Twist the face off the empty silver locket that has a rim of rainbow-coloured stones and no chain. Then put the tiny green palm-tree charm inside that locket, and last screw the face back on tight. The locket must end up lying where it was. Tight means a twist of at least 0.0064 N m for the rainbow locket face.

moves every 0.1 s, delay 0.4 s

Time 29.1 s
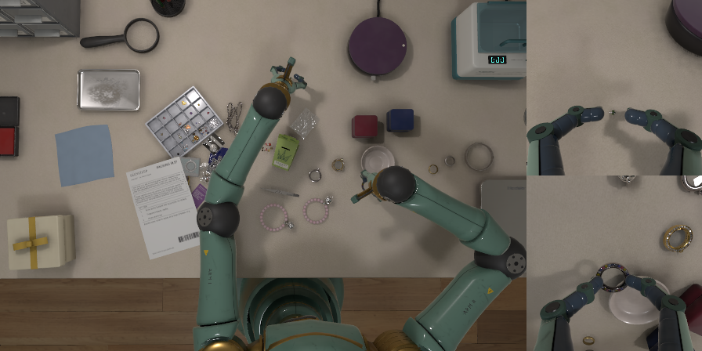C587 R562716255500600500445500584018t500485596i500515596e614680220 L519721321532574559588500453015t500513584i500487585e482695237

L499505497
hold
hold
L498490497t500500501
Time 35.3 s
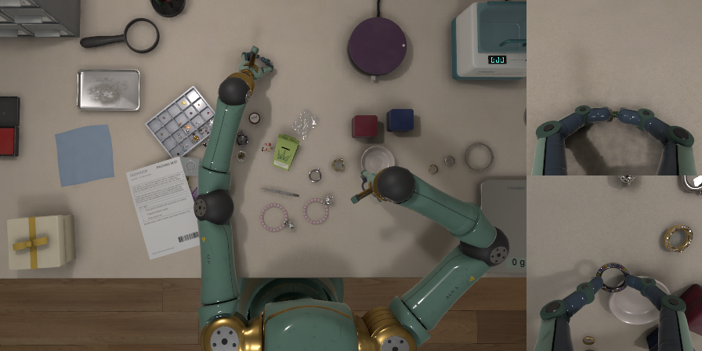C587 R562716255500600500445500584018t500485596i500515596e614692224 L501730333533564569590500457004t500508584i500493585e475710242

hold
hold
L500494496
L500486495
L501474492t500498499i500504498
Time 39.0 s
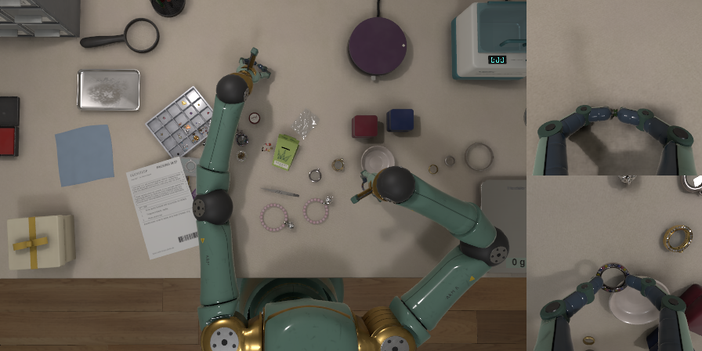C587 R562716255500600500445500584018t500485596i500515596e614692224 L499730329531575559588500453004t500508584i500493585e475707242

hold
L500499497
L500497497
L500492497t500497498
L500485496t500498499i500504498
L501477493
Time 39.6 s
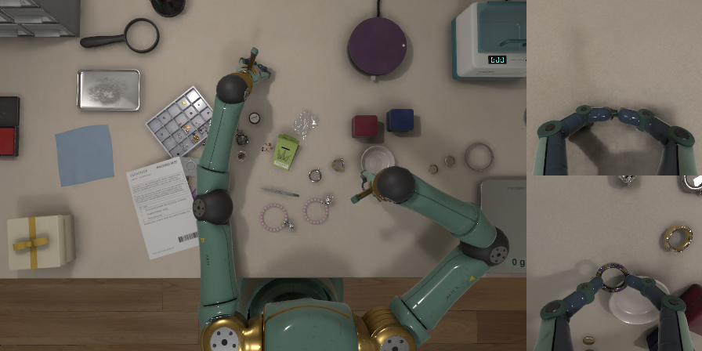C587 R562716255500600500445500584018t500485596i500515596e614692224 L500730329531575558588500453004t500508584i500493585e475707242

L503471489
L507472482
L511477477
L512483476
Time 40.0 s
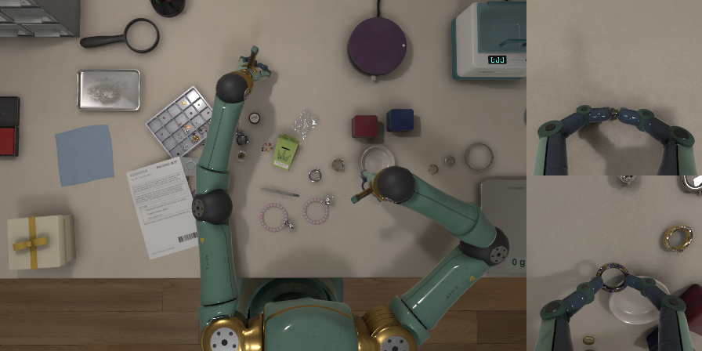C587 R562716255500600500445500584018t500485596i500515596e614692224 L500724328531575559588500453004t500508584i500493585e474705242

L511487478
L508491483e493500498
L506493487
L503495492
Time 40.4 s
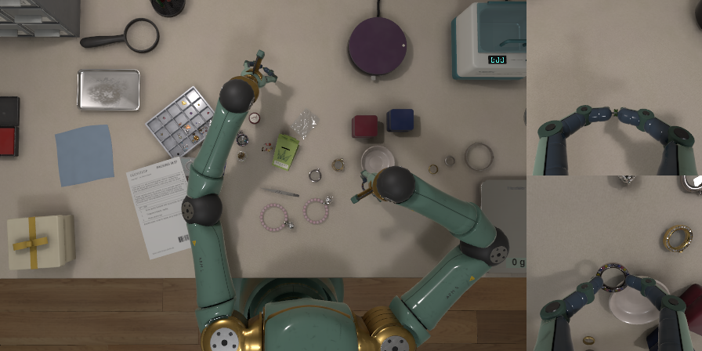C587 R562716255500600500445500584018t500485596i500515596e614692224 L504714320531575559588500453004t500508584i500493585e468706241

hold
hold
hold
hold
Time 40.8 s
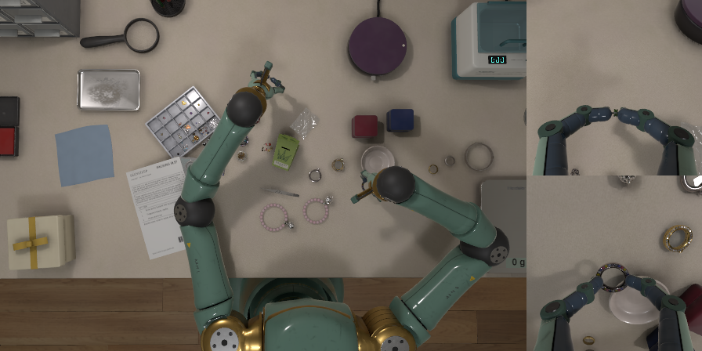C587 R562716255500600500445500584018t500485596i500515596e614692224 L507711315531575559588500453004t500508584i500493585e465706240

L500499499
L500499500
hold
L500499499
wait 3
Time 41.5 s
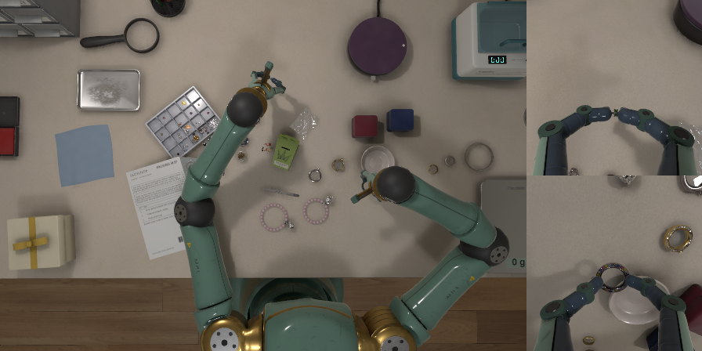C587 R562716255500600500445500584018t500485596i500515596e614692224 L507711315531575558588500453004t500508584i500493585e466706240

R500500499 L500500499
Re499498500 Le502498499
Re499496499 Le502496498
Re499495499 L499500498e502494497
Re499494499 Le502494497
Re500492498 Le502493497
Re500491498 Le503492496
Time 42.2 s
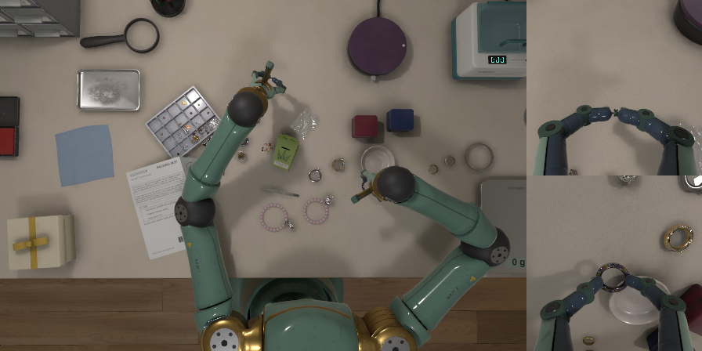C587 R562716255500600500445500584018t500485596i500515596e614691223 L507711315531575559588500453004t500508584i500493585e466705240

R500500499e499490497 Le504490496
Re499489497 Le504489495
Re499489497 Le504488495
Re498488498 Le505488495
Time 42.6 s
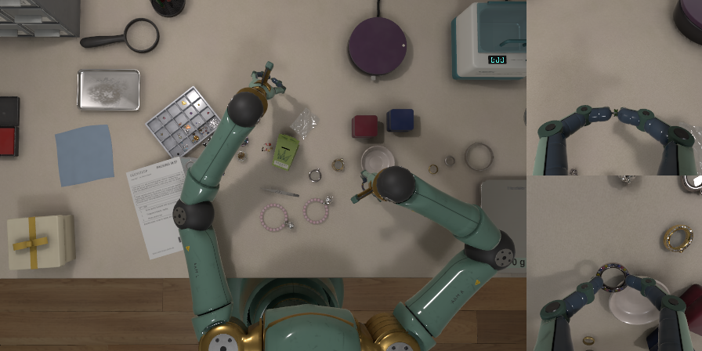C587 R562716255500600500445500584018t500485596i500515596e614688222 L507712315531575558588500453004t500508584i500493585e466702238

R499500499e498488498 Le506488495
Re498488498 Le506487495
Re498487498 Le506486496
Re498488498 Le507486496
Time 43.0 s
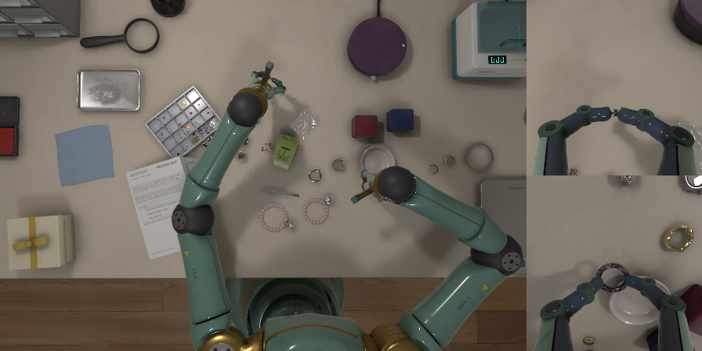C587 R562716255500600500445500584018t500485596i500514596e614682220 L507712315531575559588500453004t500508584i500493585e466697236

R500499499e497488498 Le508486496
Re497487498 Le508485496
Re497487499 Le508485496
Re497488499 Le509485497
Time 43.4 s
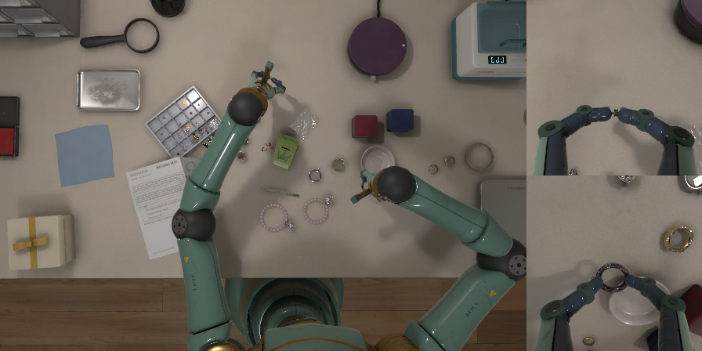C587 R562716255500600500445500584018t500485596i500514596e614677219 L507712315531575558588500453004t500508584i500493585e468691233

Re497490499 Le509487497
Re497491500 L500498498e509488498
Re497493500 L499498498e508490498
R500498499e497494500 Le507491499
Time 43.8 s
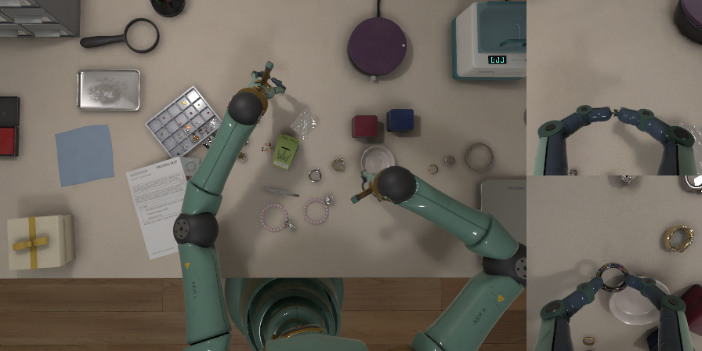C587 R562716255500600500445500584018t500485596i500514596e613671217 L507712315531575558588500453004t500508584i500493585e470685231

R500498499e498496500
Re498498501 L500498498
hold
hold
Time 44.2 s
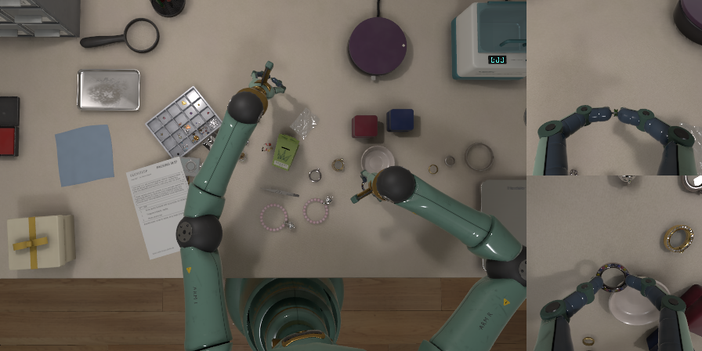C587 R562716255500600500445500584018t500485596i500514596e613668217 L507711315531575558588500453004t500508584i500493585e472681230

hold
L503498488
L508499476500501500500
L513499465499502500500
L517499457498504501500
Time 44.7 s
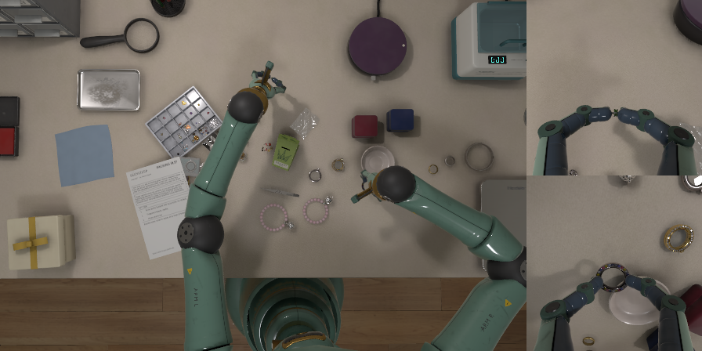C587 R562716255500600500445500584018t500485596i500514596e612667217 L507711315531575558588500453004t500508584i500493585e473680230

L519500451498504502500
L520500448498504501500e483511488
L520500448498505501500e487509489
L520500449498505501500e491509491
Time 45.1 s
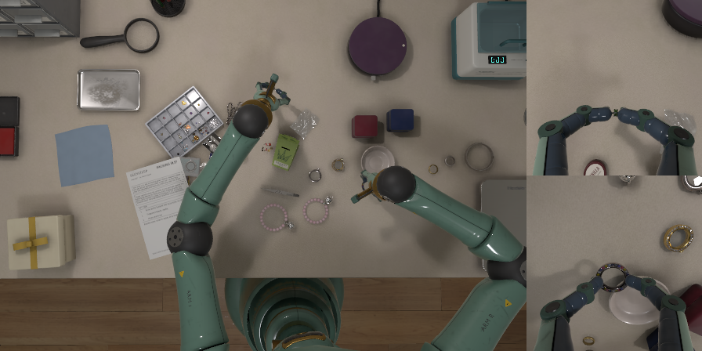C587 R562716255500600500445500584018t500485596i500514596e613667217 L512711305532576557587500451004t500508584i500493585e464687225

L520500449498505501500e495509493
L520501451498505501500e498509494
L517505457499505501500
L514510463499505501500
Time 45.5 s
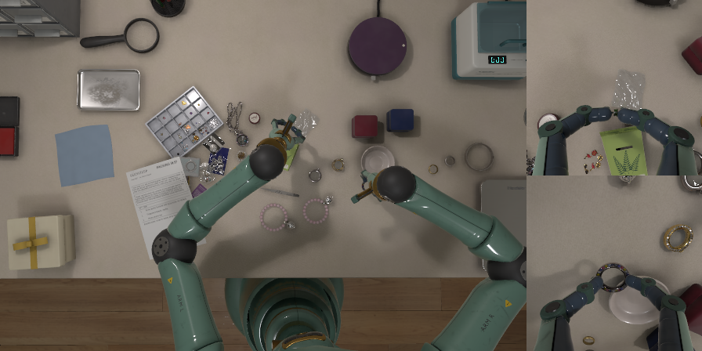C587 R562716255500600500445500584018t500485596i500514596e612667217 L520712283534578553584500446004t500508584i500493585e457691220

L509516474498504501500
L504521485498504501500
L501520492
L500515496
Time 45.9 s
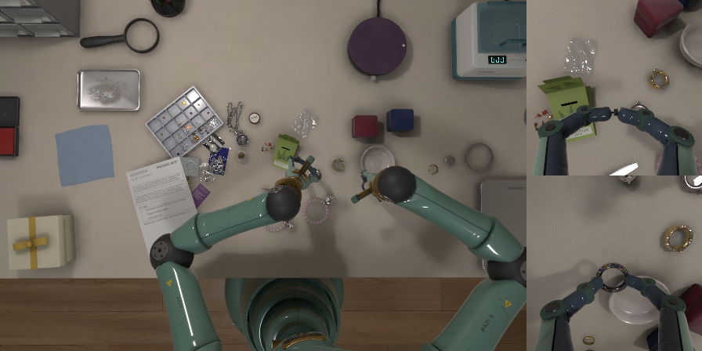C587 R562716255500600500445500584018t500485596i500514596e612667217 L528714263536579549580500440004t500508584i500493585e457696217

L500508498
hold
hold
L499499499
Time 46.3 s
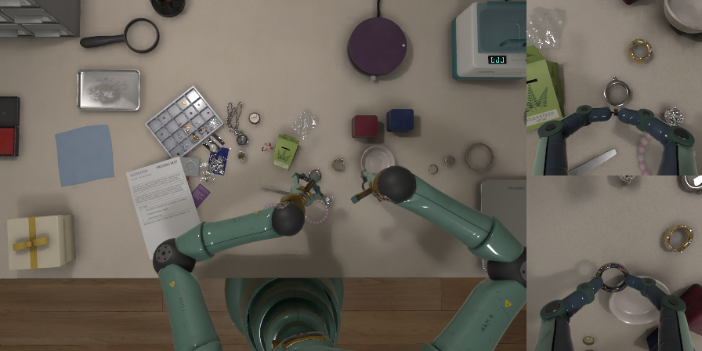C587 R562716255500600500445500584018t500485596i500514596e612667217 L530722257537581545577500436004t500508584i500493585e457700214

L500500499
L505503504
L509506508
L509508509
L507509507
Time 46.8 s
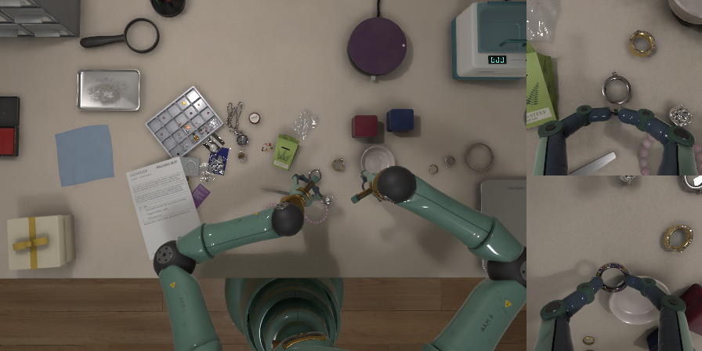C587 R562716255500600500445500584018t500485596i500514596e612667217 L530724257537581545577500436004t500508584i500493585e457700214

L504507504
L501506501
hold
hold
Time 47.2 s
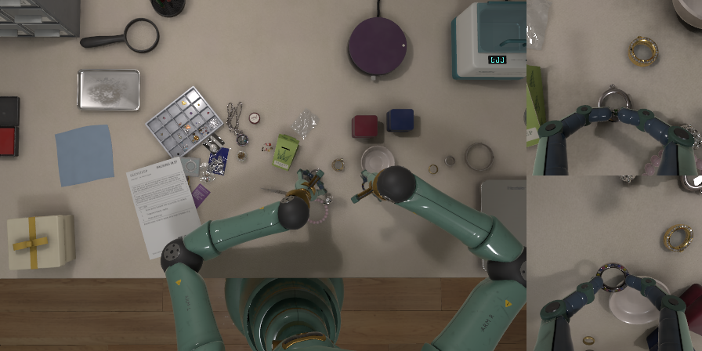C587 R562716255500600500445500584018t500485596i500514596e612667217 L534727261537581545577500436004t500508584i500493585e461701215

hold
Lt500499499i500502499
Lt500499500i500501500
Lt500502500i500498500
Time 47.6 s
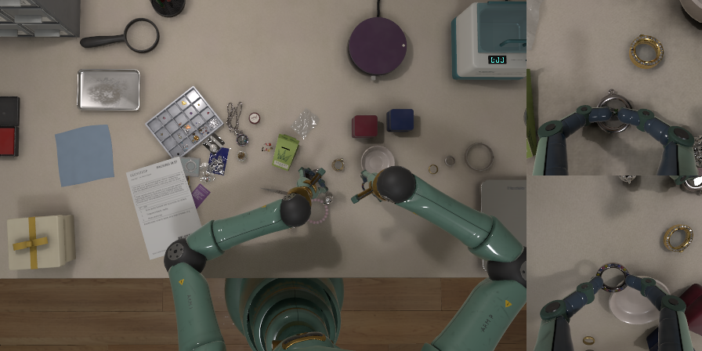C587 R562716255500600500445500584018t500485596i500514596e612667217 L534729261537581545577500436004t500508584i500493585e462702215

Lt500504500i500496500
hold
hold
Lt500503501i500497501
Li500496501
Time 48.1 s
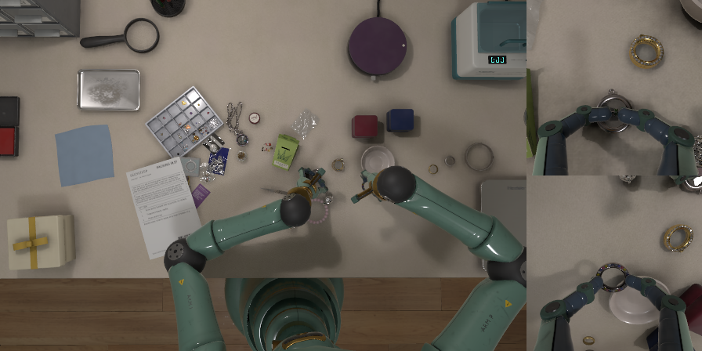C587 R562716255500600500445500584018t500485596i500514596e612667217 L534729261537581545577500436006t500509584i500492585e462702215

L500496499t500503501e499495503
L500489499500500499500i500495502
L495481499502500499500t500504502i500494502
L486475499503499498500
R494499500500498500500 L474476498504498497500i500493503
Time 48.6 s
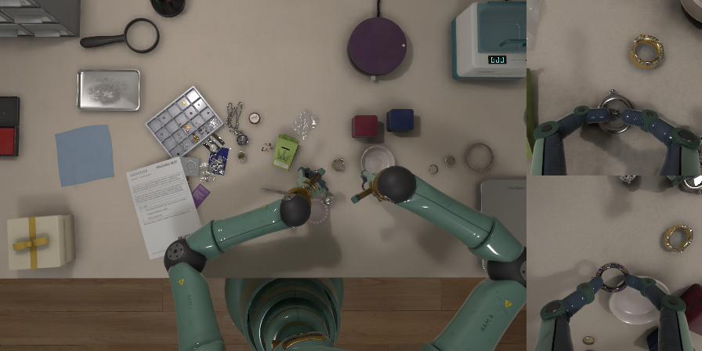C587 R562716255500600500445500584018t500485596i500514596e612667217 L534729261537581545577500436008t500511583i500492584e461701216

R485500504500495500500 L461482497504497496500t500505502
R475501508500493500500 L456488497505497496500i500492503
R468501510500492500500 L458492497505498497500e463489478
R467501511501492500500 L463495498504498497500t500506503i500491504e468488479
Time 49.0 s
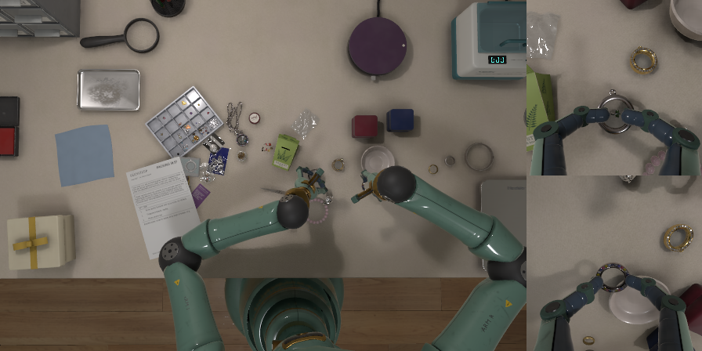C587 R562716255500600500445500583018t500485596i500514596e612667217 L531721261539579548578500437008t500511583i500492583e455698215

R469502510501492500500 L469496498504498497500i500490504e474490480
R473502509500492500500 L476496498504498497500
R477501507500492500500 L481497498505498497500t500507503i500489504
R482500506500492500500 L488498499504498497500
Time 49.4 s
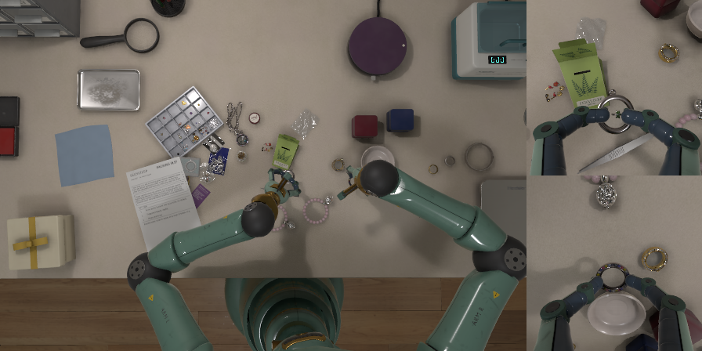C587 R551717259500600500436500577018t500485596i500514596e602668224 L513716261541573555580500440008t500511583i500492583e440694205

R486500504501492500500 L495499499i500488504
R491500502501494500500 Lt500508503
Lt500508504i500487505
R500499500 Li500486505
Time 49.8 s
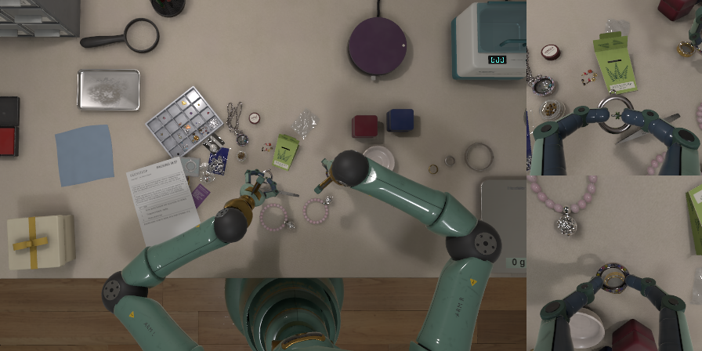C587 R540718263500600500428500569018t500485596i500514596e592668229 L503715260542567560582500442008t500511583i500492584e433691198

Lt500509504
R500499499 Li500485505
Lt500502501i500497501
Lt500503503i500496503
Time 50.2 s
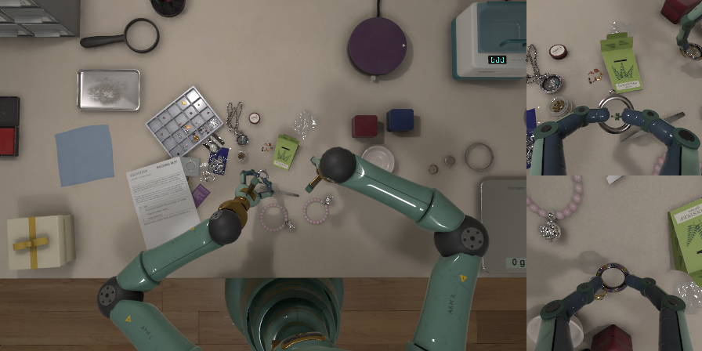C587 R537718264501600501423500564018t500485596i500514596e590669230 L502715260543567561582500443008t500511583i500492584e432691198

Lt500511510i500487510
Lt500524514i500473515
Lt500535512i500464513
Lt500538507i500460508
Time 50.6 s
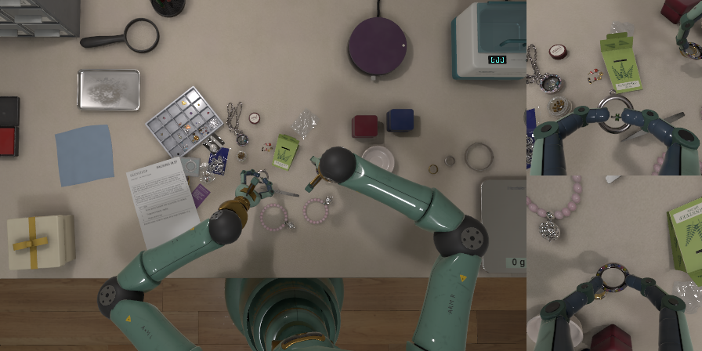C587 R536718264501600501423500564018t500485596i500514596e590669230 L502715260543567561582500443008t500511584i500492584e432691198

Lt500536504
Lt500542497i500447499
Lt500549492i500438493
Lt500555486i500431486
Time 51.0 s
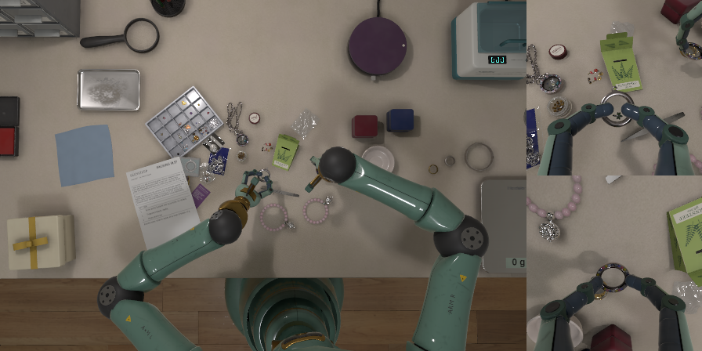C587 R536718264500600501423500564018t500485596i500514596e590669230 L502715260543567561582500443004t500512596i500497594e432691198

Lt500560482i500427481
Lt500562480i500426478
hold
hold
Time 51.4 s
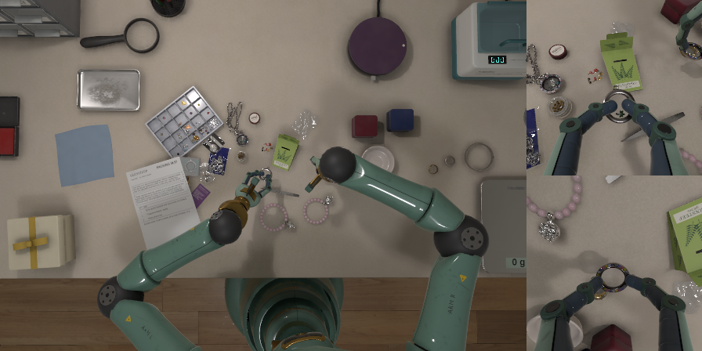C587 R536718264500600501423500564018t500485596i500514596e590669230 L502715260543567561582500443003t500512599i500497596e432691198

hold
hold
hold
hold
